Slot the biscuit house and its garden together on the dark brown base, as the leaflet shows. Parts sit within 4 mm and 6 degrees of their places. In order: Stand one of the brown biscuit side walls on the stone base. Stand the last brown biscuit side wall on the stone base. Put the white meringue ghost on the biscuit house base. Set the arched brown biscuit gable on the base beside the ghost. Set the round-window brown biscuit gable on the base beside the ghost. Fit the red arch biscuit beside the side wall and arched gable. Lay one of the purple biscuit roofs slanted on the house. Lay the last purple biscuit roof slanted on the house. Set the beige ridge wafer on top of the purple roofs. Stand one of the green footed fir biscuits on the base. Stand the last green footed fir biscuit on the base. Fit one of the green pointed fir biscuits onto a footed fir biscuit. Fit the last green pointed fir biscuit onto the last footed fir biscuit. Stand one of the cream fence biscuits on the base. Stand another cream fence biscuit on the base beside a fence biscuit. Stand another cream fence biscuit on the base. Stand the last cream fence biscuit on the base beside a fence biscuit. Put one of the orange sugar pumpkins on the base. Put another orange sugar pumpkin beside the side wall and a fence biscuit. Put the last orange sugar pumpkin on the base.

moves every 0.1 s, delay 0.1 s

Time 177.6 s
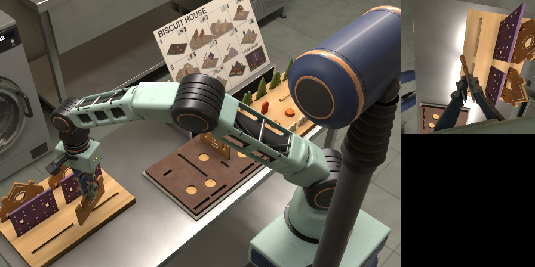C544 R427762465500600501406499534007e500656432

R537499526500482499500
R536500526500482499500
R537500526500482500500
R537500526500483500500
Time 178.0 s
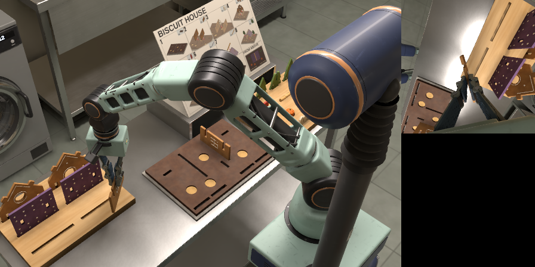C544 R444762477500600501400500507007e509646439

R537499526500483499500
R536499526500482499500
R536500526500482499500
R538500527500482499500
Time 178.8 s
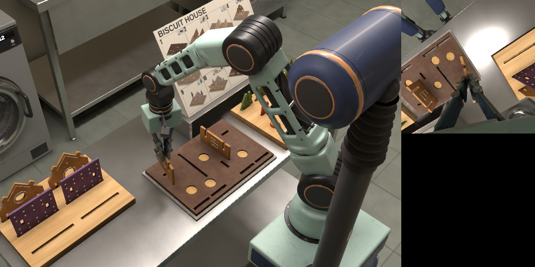C544 R476762501499600500411500454007e526636453

R536504526500483500500
R533511524500486500500
R529517521500489500500
R518518513500493499500
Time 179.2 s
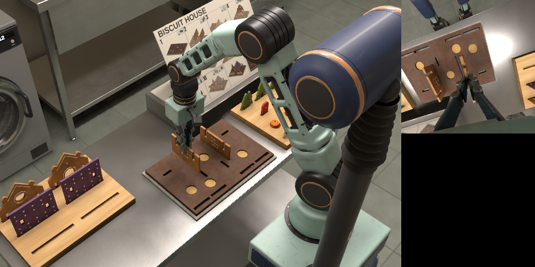C544 R491766512499600500424499434007e532635460

R507515505
R501510501
R500505500501500500500
hold
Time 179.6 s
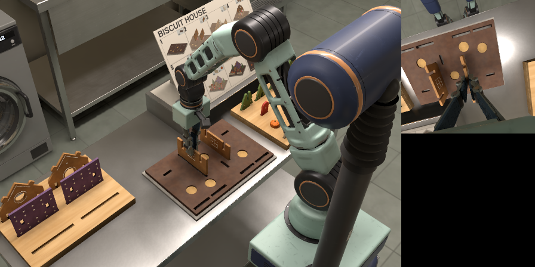C544 R494771514500600500427500431007e531637465

hold
R500500500
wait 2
R500501500
R501502500499500501500
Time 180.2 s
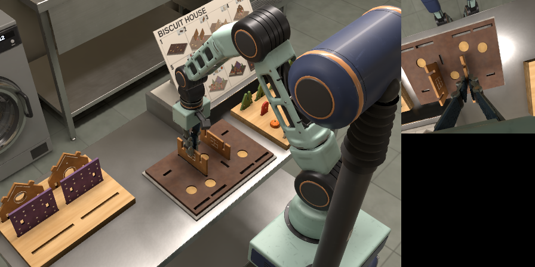C544 R495772514500600501427500431007e531637465

R501503500498500501500
R501503501
R500504500
R499505500
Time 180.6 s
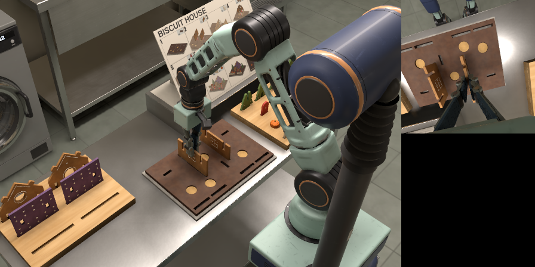C544 R495773514499600499427498431007e531638466

R500505500
R500505500
R500504500
R500503500
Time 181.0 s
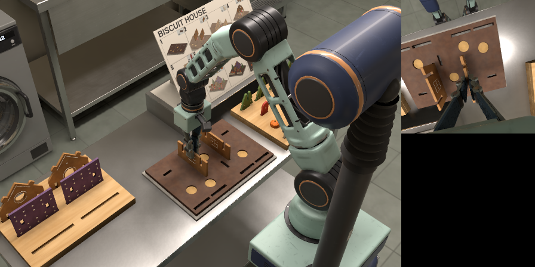C544 R495775514499600499427498431007e530639467

hold
hold
R500500500500500500510
hold
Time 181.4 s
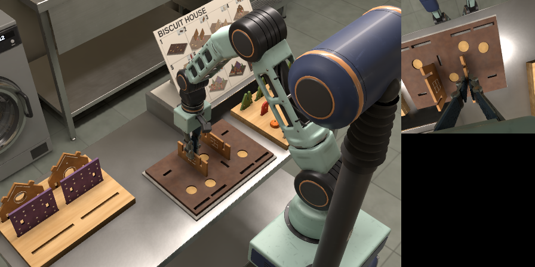C544 R495776514499600499427498431007e530639468

hold
hold
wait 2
R500496500
R500491500
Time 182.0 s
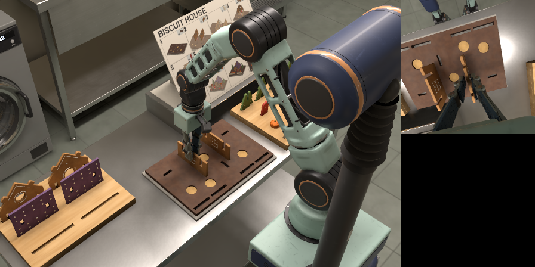C544 R495776514499600499427498431017e530639467

R501483500
R503477502500501500529
R512476510500503500500
R522480518500506500500
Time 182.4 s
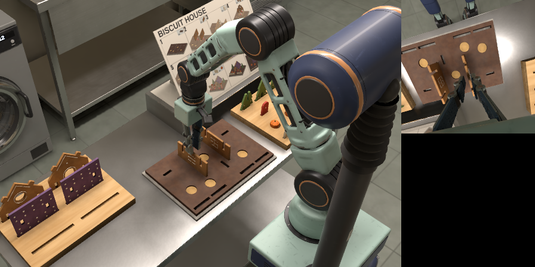C544 R496767515499600499427498432022e533636465

R532487526500510500500
R539494530500514500500
R542498532500517500500
R541500532500518499500
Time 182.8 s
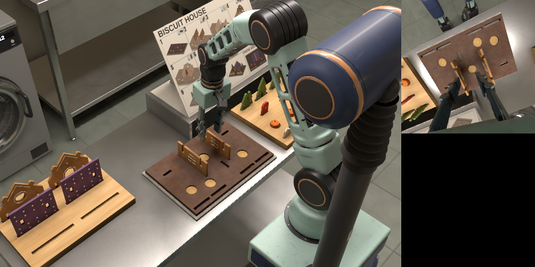C544 R508763525498600499418498443046e539634466

R541501532500517499500e503506515
R541501533500517500500
R541500532500517500500
R542500533501517499500
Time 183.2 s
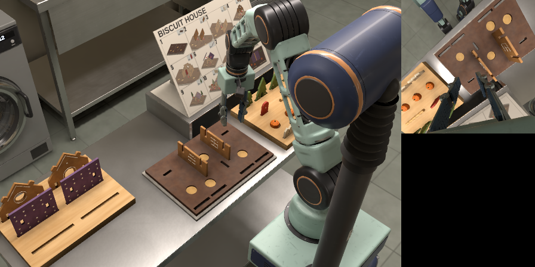C544 R529763541498600499405498470046e542636473

R540500532501517499500
R541500532500518499500
R541500532500517500500
R542500533501517500500
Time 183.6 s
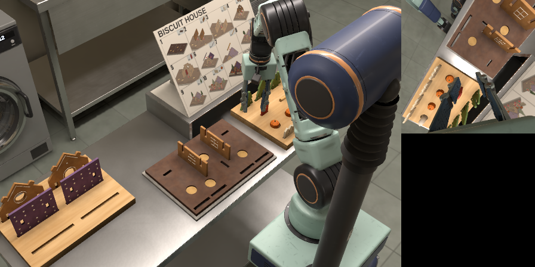C544 R547763556499600500400499496046e545641482

R541501532501517499500
R541501532501517499500
R541500532501517500500
R542500532501517500500
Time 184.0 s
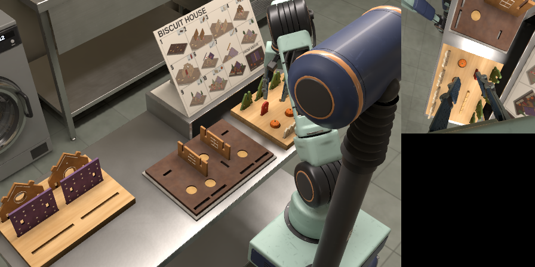C544 R565763570500600500402500522046e550648493

R543500533500518500500
R542500533500518500500
R541500532501517499500
R541500532501517499500
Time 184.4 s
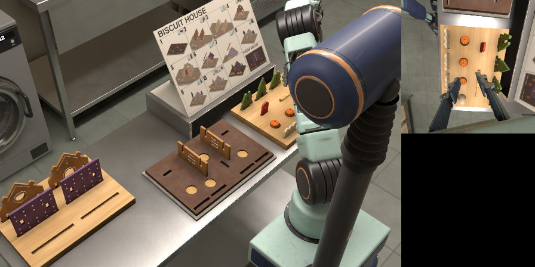C544 R583763584500600500412500547046e558659504

R542502533501517500500
R541506532501516500500
R536512528501512500500
R528518522501508500500
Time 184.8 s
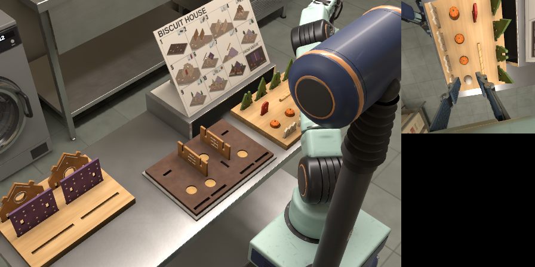C544 R600765598500600499426500567046e571675515

R517518514
R507515506502501499500
R501508502
R499504501
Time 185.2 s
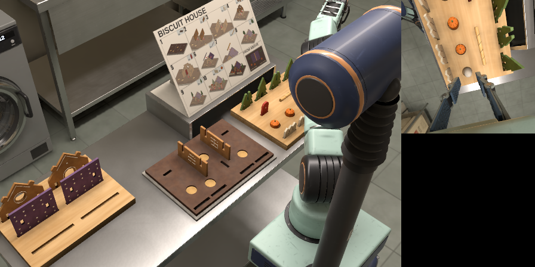C544 R607772603500600500429500571046e580689519

R500503501500500500500
hold
hold
hold
